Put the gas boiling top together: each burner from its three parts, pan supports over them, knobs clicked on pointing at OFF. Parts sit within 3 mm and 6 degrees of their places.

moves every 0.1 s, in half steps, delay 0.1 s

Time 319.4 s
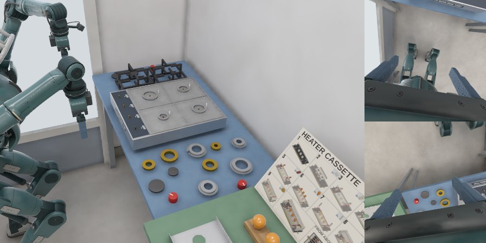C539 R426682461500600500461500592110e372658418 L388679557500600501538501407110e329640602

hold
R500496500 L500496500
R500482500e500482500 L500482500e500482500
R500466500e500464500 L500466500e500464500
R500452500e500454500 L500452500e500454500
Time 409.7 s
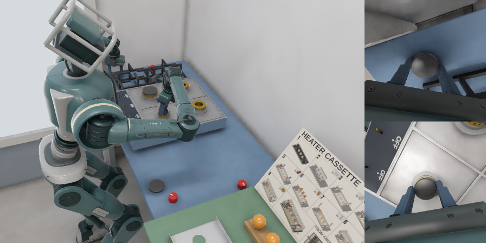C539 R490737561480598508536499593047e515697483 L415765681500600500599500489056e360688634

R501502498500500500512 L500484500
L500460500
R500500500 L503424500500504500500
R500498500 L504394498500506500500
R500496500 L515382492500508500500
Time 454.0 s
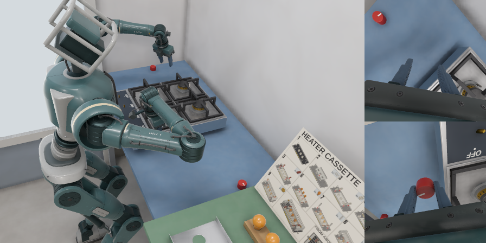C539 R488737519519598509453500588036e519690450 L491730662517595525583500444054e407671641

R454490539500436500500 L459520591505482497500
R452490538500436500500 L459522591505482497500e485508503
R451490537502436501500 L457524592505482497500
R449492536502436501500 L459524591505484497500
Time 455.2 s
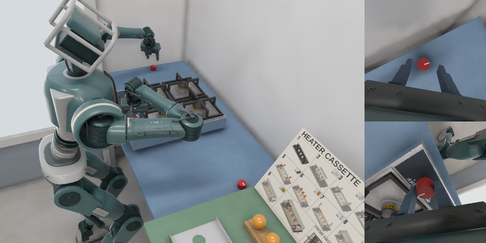C539 R461735537497598521401500486036e518690476 L470750709511591539596500473054e406682642

L500500500
hold
R500502500 L500506500
R500512497501500498500 L502530501500498500500
R501524496501498498500 L504556501
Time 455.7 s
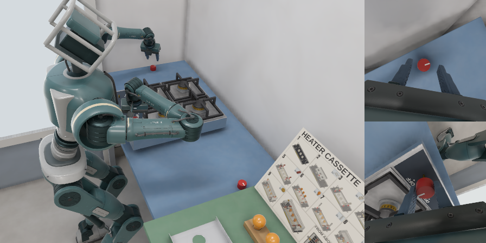C539 R461736537497598521401500485036e518690475 L470750709511591539596500473054e406682642

R503526497 L504566501500498500500
R501524498501498498500 L502560501
R500522500 L500540500
R500522500 L500522500500500500472
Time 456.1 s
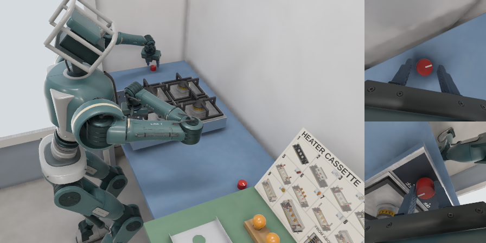C539 R461741536498598521401501484036e518693474 L470763710510591539597500475054e410688641

R500522500 L500508500
R500522500
R500520500
R500524500499500502500
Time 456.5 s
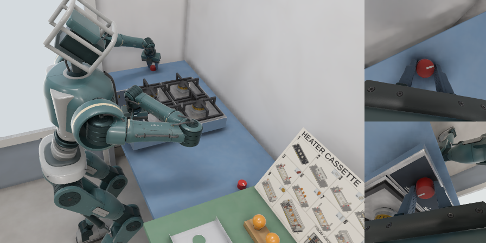C539 R461744536498597522401502484036e518695474 L470765709510591539597500475037e411689641

hold
R500520500 L502502501
R500514500
R500506500
R500502500
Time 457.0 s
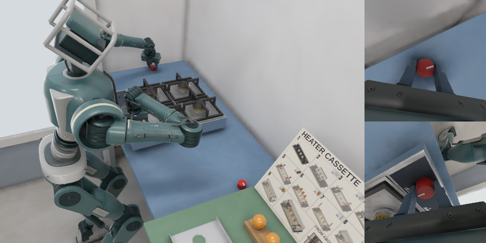C539 R461744536498597523401501484036e518695473 L470766709510591539597500475037e411689641

R500498500
L500502500
hold
hold
R499500502500500500513 L500490500
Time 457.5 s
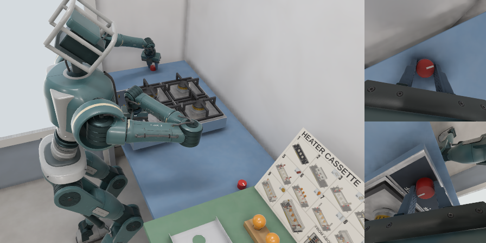C539 R461744536498597522401501484036e518695474 L470766709510591539597500475037e411689641

L500476494497500500500
R500502500 L497458479494498500500
Re500504497 L495448459490496502500e471460507
R501498498 L492448441487494502500
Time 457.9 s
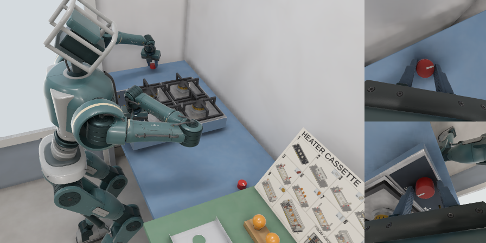C539 R461744536498597522401501484049e518695474 L470759707510592537597500476037e409686641

R500494500 L493454428485494503500
R500480500 L491462421485494503500
R501462498500504500505 L492468417485494503500
R511434493497524500500 L491472414486494504500
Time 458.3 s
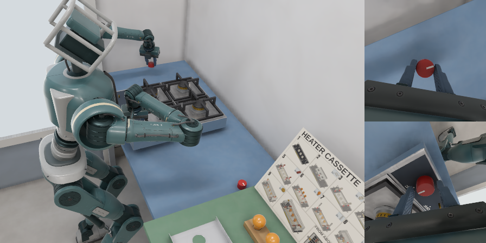C539 R461741536498598522401501484049e518695474 L468750692507596528598499480037e400679642

R524418484494544500500 L491474414485496506500
R555434460494556500500 L491476414485496503500
R584464438493562502500 L490478413485494503500
R601488423493564502500 L490480410485494503500
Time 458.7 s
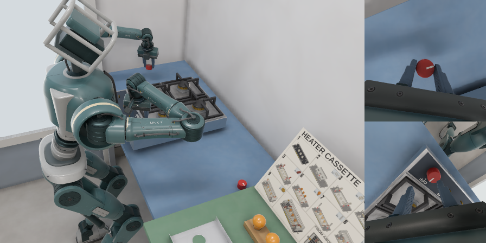C539 R469728530504598519401501516053e519686470 L466744674504598519599500483037e393678642

R603500422493564502500 L491480411485494503500
R600508422493566502500 L491482411485494503500
R601512423495566503500 L491484411485494503500
R601514423495564503500 L493484413486496501500e491492498
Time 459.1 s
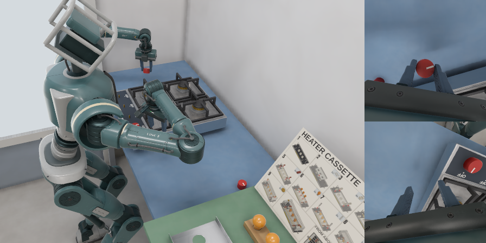C539 R490727514509599512420500560054e518685444 L464740655501600509599500488037e388678642

R600516422495564503500 L493486421486496501500
R597516422495564503500 L493490440489496501500
R599518424496564505500e460498427 L494496461
R599520424496564505500 L497498482496498502500
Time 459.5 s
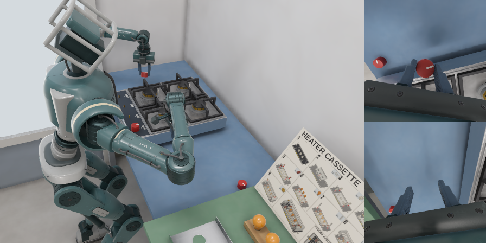C539 R511731497509599504456500590054e510687423 L462738641500600501600500491037e386677642

R599520424497564503500
R597522425499564504500
R596522427499564504500
R594522425500564506500
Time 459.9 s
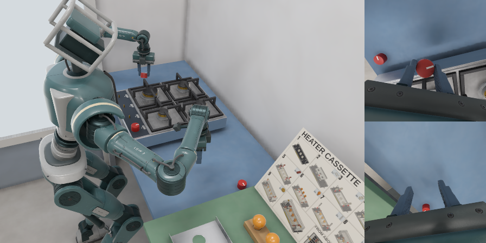C539 R532735481505600500502500600054e503687412 L462737639500600500600500491037e386676642

R595522428502564504500
R593524430502562504500
R585522436500556503500
R564516452502542501500
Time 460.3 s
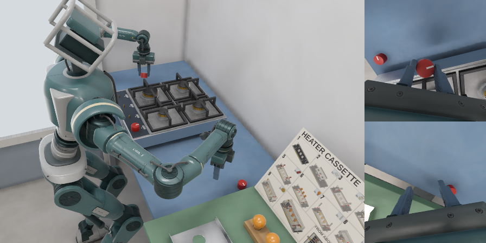C539 R552740466501600500546500589054e501688410 L462737640500600500600500491037e386676642

R543510471500528500500
R522506487500514500500
R507502498
L501500498
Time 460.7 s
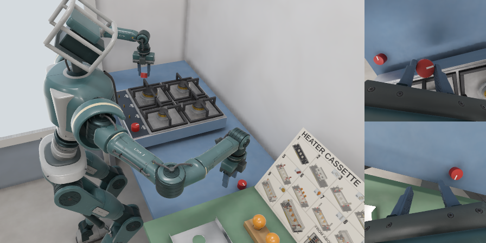C539 R559742460499600500561500579054e502689412 L462737640500600500600500491037e386676642

hold
hold
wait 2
R500500503
hold
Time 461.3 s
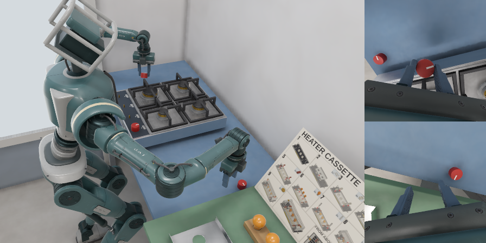C539 R559742460500600500561500579054e502689412 L462737639500600500600500491037e386676642

hold
hold
B498498505
B494492517
B487483535
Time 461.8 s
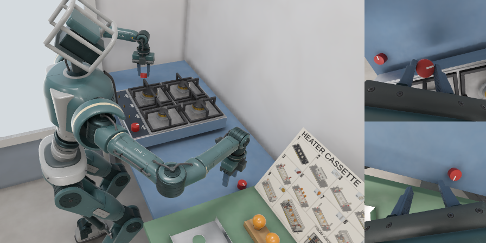C539 R560742462500600500560500580054e503689412 L461738639500600500600500492037e386676641

L498498499 B482475551
L498498499501500498500 B478470561
B478468563
B479470559
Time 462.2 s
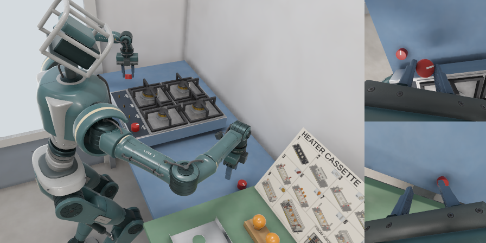C539 R562742472500600500548500588054e512689414 L438737633500600500600500508037e366676626

B483476549
B488484534
B495493516
hold
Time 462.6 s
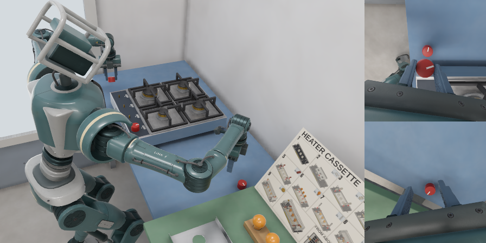C539 R564742481500600500536500593054e523689418 L419737624500600501598499520037e347676606

hold
hold
hold
hold
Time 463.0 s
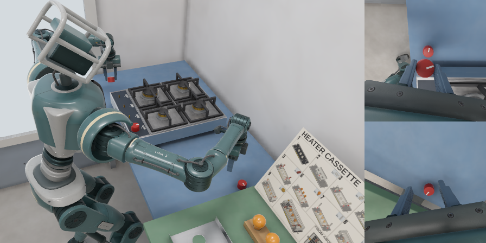C539 R564742481500600500536500593054e523689418 L420737625500600500598500520037e346676605

hold
R508504496500500497500 L507500485506504502500
R518510491498502493500 L516498469513510503500
R531518485495504488500 L531496442526520503500
R541524480493506484500 L541494420536528504500
